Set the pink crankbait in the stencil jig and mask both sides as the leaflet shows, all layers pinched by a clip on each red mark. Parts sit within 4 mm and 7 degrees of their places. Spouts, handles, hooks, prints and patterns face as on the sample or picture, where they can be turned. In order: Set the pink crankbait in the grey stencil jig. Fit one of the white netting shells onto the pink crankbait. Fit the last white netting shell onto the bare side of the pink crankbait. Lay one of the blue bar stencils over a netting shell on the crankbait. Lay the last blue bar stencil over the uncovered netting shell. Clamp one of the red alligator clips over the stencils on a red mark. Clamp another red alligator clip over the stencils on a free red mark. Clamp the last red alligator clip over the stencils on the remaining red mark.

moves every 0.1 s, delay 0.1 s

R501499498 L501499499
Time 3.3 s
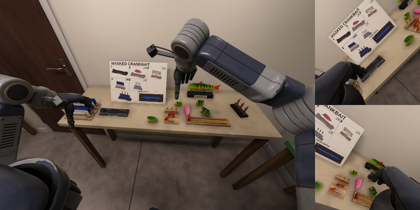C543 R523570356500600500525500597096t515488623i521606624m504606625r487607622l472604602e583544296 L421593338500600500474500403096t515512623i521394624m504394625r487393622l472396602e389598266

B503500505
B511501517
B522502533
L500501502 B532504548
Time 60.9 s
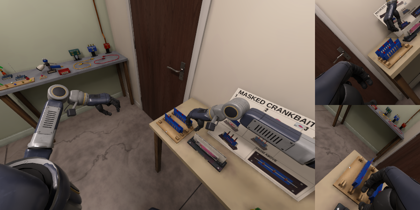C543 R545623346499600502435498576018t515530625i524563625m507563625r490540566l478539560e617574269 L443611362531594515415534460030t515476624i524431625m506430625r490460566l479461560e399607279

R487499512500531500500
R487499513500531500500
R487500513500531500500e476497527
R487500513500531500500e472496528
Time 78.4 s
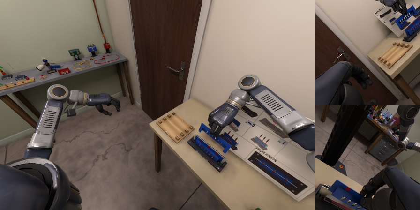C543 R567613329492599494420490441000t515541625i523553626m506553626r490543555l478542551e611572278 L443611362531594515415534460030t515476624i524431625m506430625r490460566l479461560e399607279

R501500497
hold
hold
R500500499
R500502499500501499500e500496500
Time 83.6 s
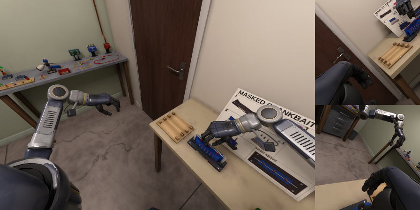C543 R560622322480598504403480514024t515527625i524566626m506567625r490540566l479539559e625581248 L443612362531594515415534460030t515476624i524431625m506430625r490460566l479461560e399607279

R494499492502529505500e504505461
R494499492503529504500
R494500492503528504500
R494500493503527504500
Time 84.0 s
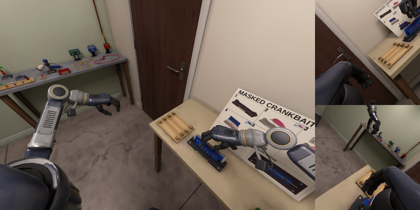C543 R558622319478596516420473553024t515527625i524566626m506567625r490540566l479539559e627583231 L443611362531594514415534460030t515476624i524431625m506430625r490460566l479461560e399607279

R495499494503523503500
R496498495503516503500e500494489
R498499497501509502500e500498495
hold
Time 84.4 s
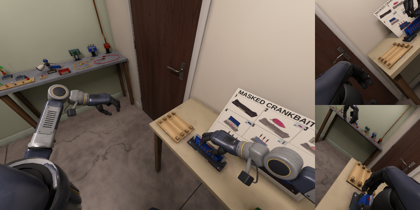C542 R556621317480594527443466575024t515527625i524566626m506567625r490540566l479539559e628580222 L443611362531594515415534460030t515476624i524431625m506430625r490460566l479461560e399607280

hold
hold
hold
R500499499 B500499497
B498496487
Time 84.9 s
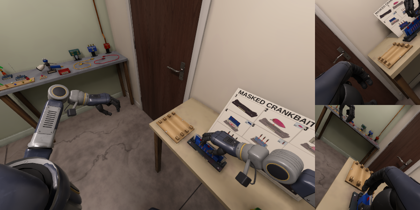C543 R556622317480594527446466577024t515527625i524566626m506567625r490540566l479539559e628580222 L443611362531594515415534460030t515476624i524431625m506430625r490460566l479461560e399607280

B495490472
R502500498501500500500 B491485456
B489481443
B488478435
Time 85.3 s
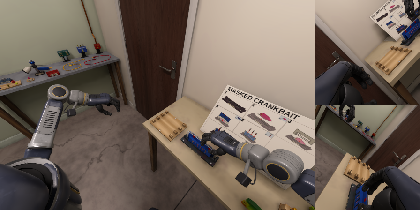C543 R556621317481594527445467577024t515527625i524566626m506567625r490540566l479539559e629580220 L443612362531594514415534460030t515476624i524431625m506430625r490460566l479461560e401607278

R500499498 B487477433
B487478435
B489481441
B491484452
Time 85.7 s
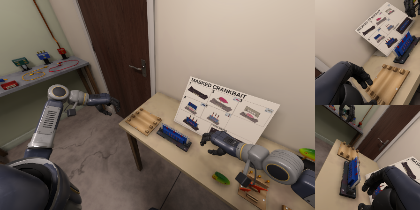C543 R555622317480594528445466577024t515527625i524566626m506567625r490540566l479539559e627580221 L442611362531594514415534460030t515476624i524431625m506430625r490460566l479461560e399607279

B494489466
B497494482
hold
hold
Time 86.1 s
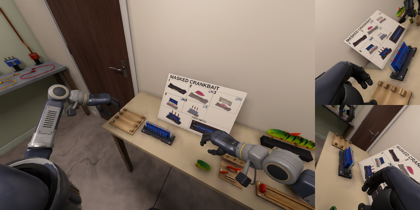C542 R555622318480594528446466576024t515527625i524566626m506567625r490540566l479539559e627580222 L442611363530594515415534460030t515476624i524431625m506430625r490460566l479461560e398607280

hold
hold
hold
hold
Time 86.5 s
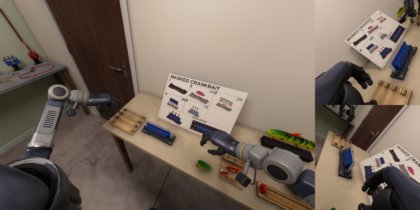C543 R556621317480594528445466577024t515527625i524566626m506567625r490540566l479539559e628580221 L443612362531594514415534460030t515476624i524431625m506430625r490460566l479461560e400607279

hold
hold
Ri500501500
Rt500495500i500507501m500495497
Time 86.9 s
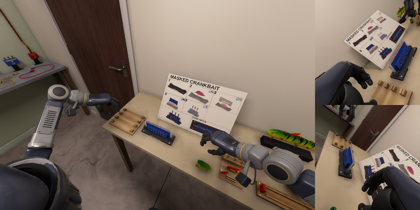C543 R556621317480594528445466577024t515527625i524566626m506567625r490540566l479539559e627580221 L443611362531594515415534460030t515476624i524431625m506430625r490460566l479461560e399607280

Rt499482501i497520502m499483484
Rt500470500i495530500m499478466
Rt500468498i495530497m500485462
Rt501477497i494519496m501495472
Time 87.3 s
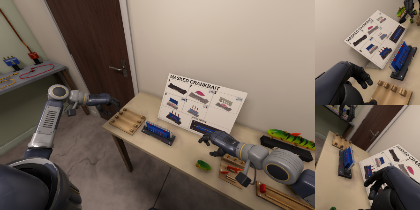C543 R556621317480594528445466577042t514510626i521587628m505549607r490540566l479539559e627580221 L443611362531594515415534460030t515476624i524431625m506430625r490460566l479461560e399607280

Rm501499486
Rm501499494
Rm500500495
R502499499500501500500t500504501i500495501
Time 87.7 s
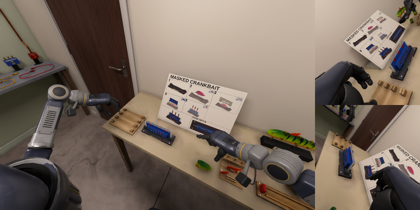C543 R556621317480594528445466577071t515488623i515606624m506543578r490540566l479539559e628580221 L443611362531594515415534460030t515476624i524431625m506430625r490460566l479461560e399607280

R512498500500505500500t500512502i500489502
R524497502499509499500t500516501i500487501
R538496503498514499500t500512500i500487500
R548495504498519499500t500509500i500489500
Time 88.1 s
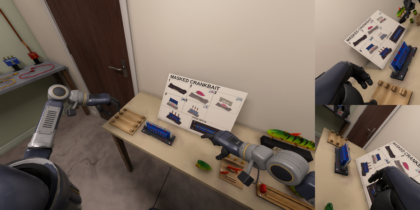C543 R561621318483594528451467581055t516499625i515594626m506544574r490540566l479539559e627580218 L443611362531594515415534460030t515476624i524431625m506430625r490460566l479461560e399607279

R552494504497521499500t500512500i500488500e497497482
R552495503497521499500t500513500i500488500e498495486
R552496502497521499500t500510500i500488500
R552496500497522499500t500509500i500488500
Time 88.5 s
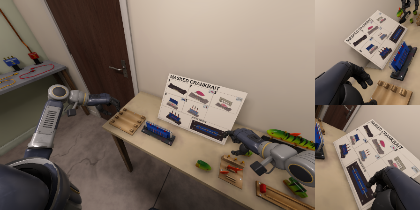C542 R583619320492596528477471593032t516514625i515579625m506544574r490540566l479539559e626578210 L443611362531594515415534460030t515476624i524431625m506430625r490460566l479461560e399607280

R552496497497522499500t500508500i500495500
R552496495497523500500t500508500i500495500e498499492
R552497494497523500500t500502499i500495499
R552498493497523500500t500506498i501489498m500500497r500500497l500501498
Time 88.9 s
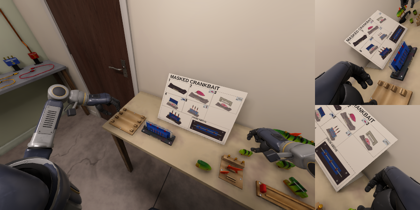C543 R606617320502597524509476597017t516524625i515569626m506543574r490540566l479539559e624579206 L443611362531594515415534460030t515476624i524431625m506430625r490460566l479461560e399607280

R551498492497523500500t500502500i500498500m501500500r499500500l500501500
R551498490497524501500t500505499i500497499m500500499r500500499l500500499e501498503
R551498488497524501500t499498501i499503501m500500502r500500502l500500501e502496504
R551498487497524501500t499499501i499503501e503495506
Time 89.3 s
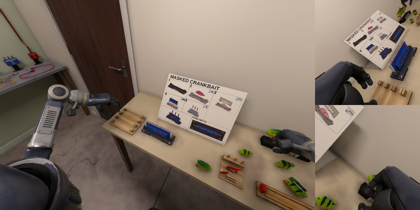C543 R630617316508598518543481588010t516528624i516563625m507543573r490540565l479539559e624579205 L443611362531594515415534460030t515476624i524431625m506430625r490460566l479461560e399607280

R550500486497524501500e504495507
R550500484497524502500e504495508
R550500482498525502500e503497507
R549500480498525502500e504495511
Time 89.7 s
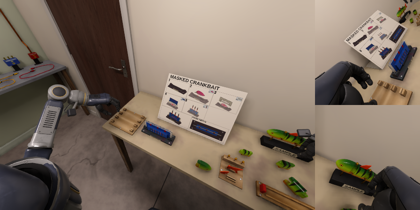C543 R652617310510599510573486567012t515527625i515566626m506543574r490540566l478539559e625577208 L443611362531594515415534460030t515476624i524431625m506430625r490460566l479461560e399607280

R549501478498525502500e504495511
R548502477498525502500e504496512
R546503475499525503500e504496513
R545502473499525503500e503496512
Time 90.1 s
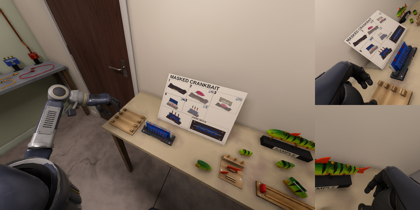C542 R674618301508600503593491535012t515527625i515566626m506543574r490540566l478539559e627575212 L443611362531594515415534460030t515476624i524431625m506430625r490460566l479461560e399607280

R544502470499524503500e503496513
R542504468500524503500e503495513
R540505465500524502500
R537505465500523502500
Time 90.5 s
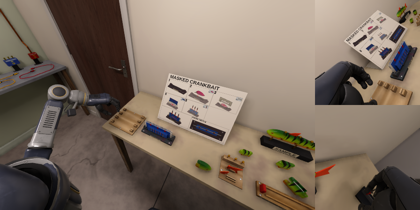C543 R694619288503600500600497499012t515527625i515566626m506543574r490540566l478539559e628573217 L442611362531594515415534460030t515476624i524431625m506430625r490460566l479461560e399607280

R529504472500518502500
R520502480500513501500
R509500490500507500500
hold
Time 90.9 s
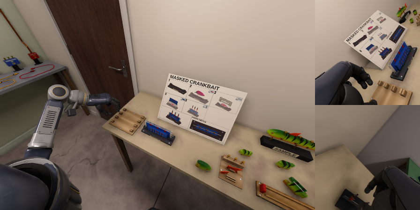C543 R707622276500600500596500471012t515527625i515566626m506543574r490540566l478539559e629572223 L442611362531594515415534460030t515476624i524431625m506430625r490460566l479461560e399607280

hold
R499499499
hold
R501503501
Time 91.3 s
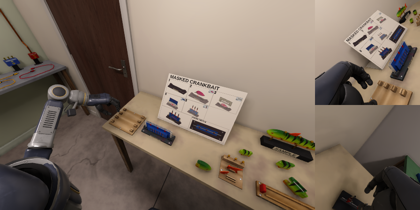C543 R708621275500600500595500469012t515527625i515566626m506543574r490540566l478539559e629572224 L442611362531594515415534460030t515476624i524431625m506430625r490460566l479461560e399607280

R502510503500499500500
R502515504
R502517504500499500500
R501516502
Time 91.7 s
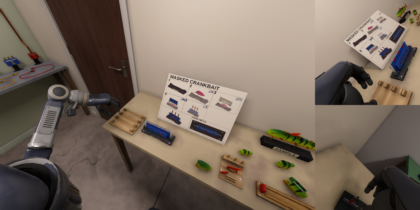C543 R708625277500600500595500470012t515527625i515566626m506543574r490540566l478539559e629574226 L442611362531594515415534460030t515476624i524431625m506430625r490460566l479461560e399607280

R500514500
R499512499e499502501
R499508500
R499503499
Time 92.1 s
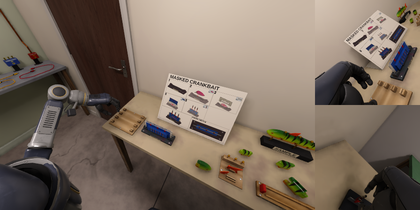C543 R709632277500600500596500470012t515527625i515566626m506543574r490540566l478539559e628577228 L442611362531594515415534460030t515476624i524431625m506430625r490460566l479461560e399607280

hold
hold
Rt500503500i500498500
Rt500507500i500494500
Ri500493500
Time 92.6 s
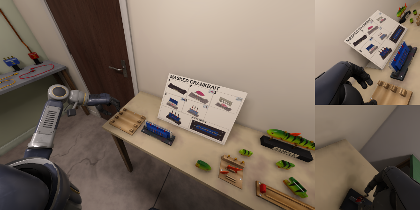C543 R709633277500600500596500470012t515528625i515566626m506543574r490540566l478539559e628577228 L442611362531594515415534460030t515476624i524431625m506430625r490460566l479461560e399607280

Rt500506500i501493500
Rt500506500i501493500
Rt501506498i501494498
Rt501512495i502488495m500500497r500500498l501500498
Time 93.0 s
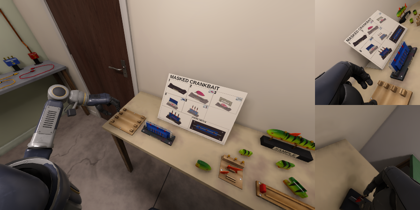C543 R709633277500600500596500470003t515533625i516560627m506543574r490540566l478539559e628577228 L442611362531594515415534460030t515476624i524431625m506430625r490460566l479461560e399607280

Rt502519493i503481492r500500497
Rt502519493i503481492m500500497r500500497l501500497
Rt502519493m500500497r500500497
Rm500500497r500500497l500500498
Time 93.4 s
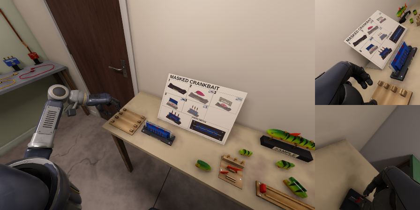C543 R709634277500600500595500470001t515535624i516558626m506543572r490540564l479540557e628577228 L442611362531594515415534460030t515476624i524431625m506430625r490460566l479461560e399607280

Rm500500497r500500497l500500498
Rm500500497r500500497l500500498
hold
Rm500500497r500501497l500501498
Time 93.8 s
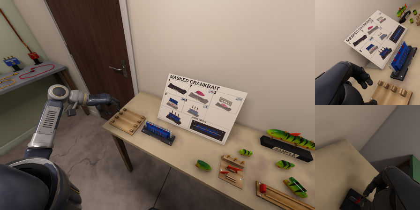C543 R709633277500600500596500470000t515536624i516558625m506544567r490540560l479540554e628577228 L442611362531594515415534460030t515476624i524431625m506430625r490460566l479461560e399607280

hold
Rm500500497l500501498
Rm500501498r499501499
hold
hold
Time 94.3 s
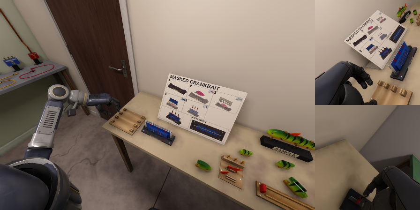C543 R709633277500600500596500470000t515536624i516558625m507545564r490541557l478541551e628577228 L442611362531594515415534460030t515476624i524431625m506430625r490460566l479461560e399607280

Rm500500499r500502499l500501499
hold
hold
R498499500
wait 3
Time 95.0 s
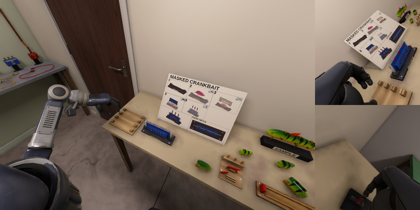C543 R709633278500600500596500470000t515536624i516558625m507545563r490543556l478542551e628577228 L442611362531594515415534460030t515476624i524431625m506430625r490460566l479461560e399607280

R499499499t502522491i504477490
Rt503523491i505476489
Ri505476489
Rt504522491
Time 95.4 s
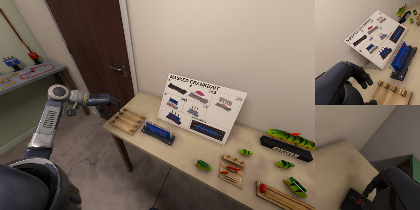C543 R709633277500600500596500470000t515538623i517556625m507545563r490543556l478542551e628577227 L442611362531594515415534460030t515476624i524431625m506430625r490460566l479461560e399607280

hold
hold
hold
R499495499
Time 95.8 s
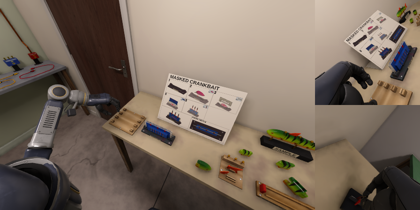C543 R709633277500600500596500470000t515538623i516556625m507545563r490543556l478542551e628577227 L442611362531594515415534460030t515476624i524431625m506430625r490460566l479461560e399607280

R499489499
R499477499
R498466500500499500500
R490465505500498500500
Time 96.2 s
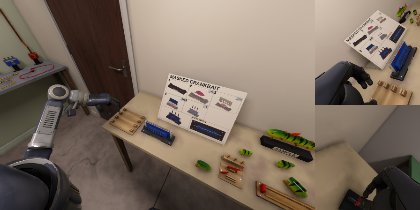C543 R708628277500600500595500470000t515539623i516556625m507545563r490543556l478542551e629575227 L442611362531594515415534460030t515476624i524431625m506430625r490460566l479461560e399607279

R480471510500496501500
R468482518500494502500e500493492
R459493524500492502500e500498494
R455498526500491502500e499502495
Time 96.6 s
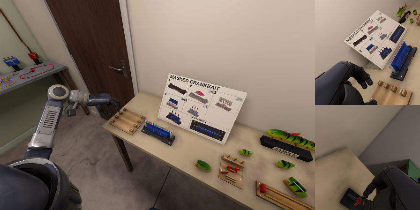C542 R700616282499600500597501476000t515539623i516556625m507545563r490543556l478542551e629570224 L442611362531594515415534460030t515476624i524431625m506430625r490460566l479461560e399607280

R454498526501491502500e500502499
R454498526501491502500
R453499525500491502500
R453499525500491502500e500503508
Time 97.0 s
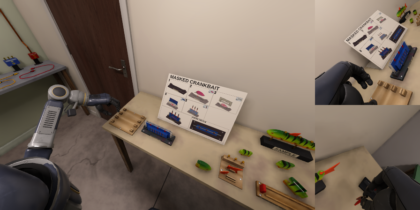C543 R680616294497600500599503490000t515539623i516556625m507545563r490543556l478542551e629571222 L443612362531594514415534460030t515476624i524431625m506430625r490460566l479461560e399607279

R454498524500491503500e501499511
R453498524500492503500e501500514
R452499523500492502500e500503515
R452499522500491502500e500502517
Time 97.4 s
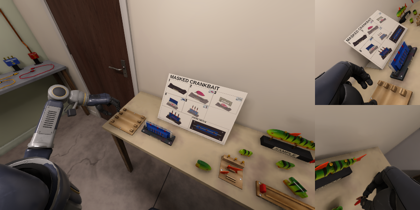C543 R660615305494600499600506503000t515539623i516556625m507545563r490543556l478542551e629572226 L442611362531594515415534460030t515476624i524431625m506430625r490460566l479461560e399607280

R453499522500491502500e500500519
R453498522500491502500
R452498521500491502500
R452499521499491502500e497500527
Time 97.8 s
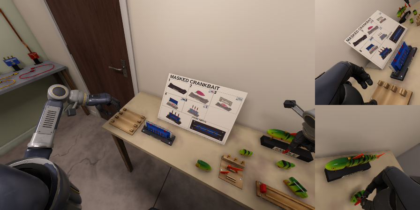C543 R639615315492600498598508516000t515539623i516556625m507545563r490543556l478542551e629573234 L443611362531594515415534460030t515476624i524431625m506430625r490460566l479461560e399607279

R452499521499491502500e496500528
R452499520500491502500e494500530
R452500520500491503500e492501531
R452499519499491502500e490500533
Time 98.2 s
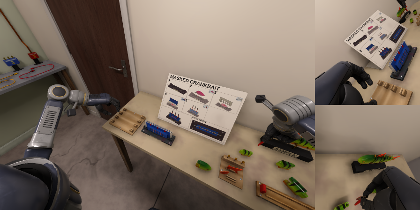C543 R617614324490599496595511529000t515539623i516556625m507545563r490543556l478542551e627573246 L443611362531594515415534460030t515476624i524431625m506430625r490460566l479461560e399607279

R451499519499492502500e488501534
R451500519500492502500e486500534
R451500518500491502500e484500533
R451499518499491502500e481500534
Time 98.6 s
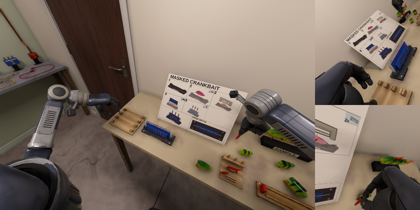C543 R596615333488599494590514541000t515539623i516556625m507545563r490543556l478542551e622573261 L443611362531594515415534460030t515476624i524431625m506430625r490460566l479461560e399607279

R451499518499491502500e478498535
R451500517499491502500e476499533
R451500516500491502500t505521491e474497532
R451500516500492502500
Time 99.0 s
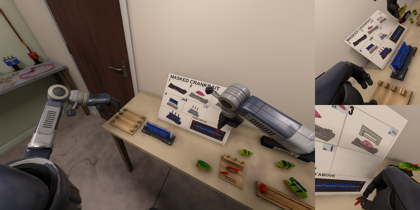C543 R574615341486599490583517553000t515539623i516556625m507545563r490543556l478542551e613573276 L443612362531594515415534460030t515476624i524431625m506430625r490460566l479461560e399607279

R451499516499492501500
R451499516499491501500
R451500515500491502500e466497525
R450500514500491502500e465494523
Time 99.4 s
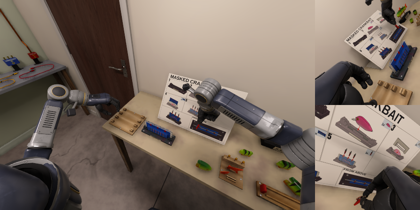C543 R552614348486598486575519563000t516539623i516556625m507545563r490543556l478542551e599572289 L443611362531594515415534460030t515476624i524431625m506430625r490460566l479461560e399607279

R450500514499491502500e461496522
R450500513499491502500e459496520
R450500513500492501500e458494517
R450500512500492501500
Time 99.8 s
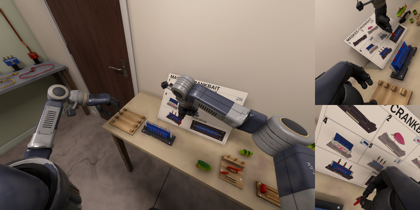C543 R529615355486597483565523572000t516539623i516556625m507545563r490543556l478542551e583570298 L443611362531594515415534460030t515476624i524431625m506430625r490460566l479461560e400607279

R450501511499492501500
R450501511499491502500
R452500510499492502500
R461500508500494501500e460492502
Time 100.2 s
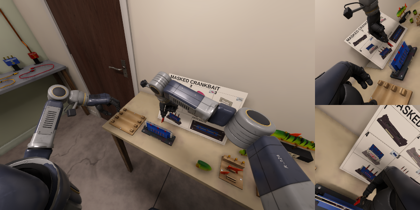C543 R507616360487597479555525580000t516539623i516556625m507545563r490543556l478542551e563568303 L443612362531594515415534460030t515476624i524431625m506430625r490460566l479461560e400607279

R473500505501495501500t503520492i505477489
R488499502
hold
R501499499500500500500
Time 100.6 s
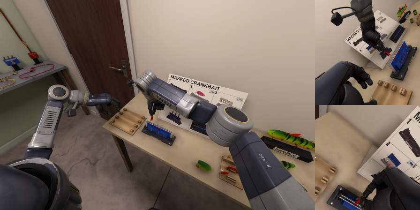C543 R494616363487597478549526583000t516539623i516556625m507545563r490543556l478542551e551566303 L443612362531594515415534460030t515476624i524431625m506430625r490460566l479461560e400607279

hold
hold
hold
hold
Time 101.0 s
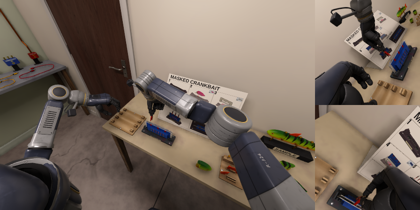C543 R494616363488597477549526583000t516539623i516555625m507545563r490543556l478542551e550566303 L443612362531594514415534460030t515476624i524431625m506430625r490460566l479461560e400607279

R503499498
hold
hold
hold
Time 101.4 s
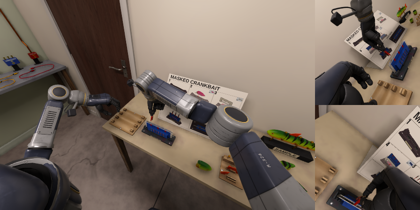C543 R495616363488597477549526583000t516539623i516555625m507545563r490543556l478542551e550566303 L443612362531594514415534460030t515476624i524431625m506430625r490460566l479461560e400607279

R501506498500498501500
R502511498500497501500
R502511498500497501500
R500508497t502520491
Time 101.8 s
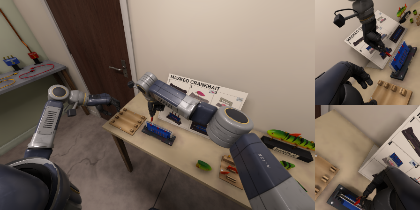C543 R495619363487596477547526584000t516539623i516555625m507545563r490543556l478542551e552568303 L443612362531594515415534460030t515476624i524431625m506430625r490460566l479461560e400607279

R498505494
R497502492502500499500
R497500491505500497500
R497501492509500496500
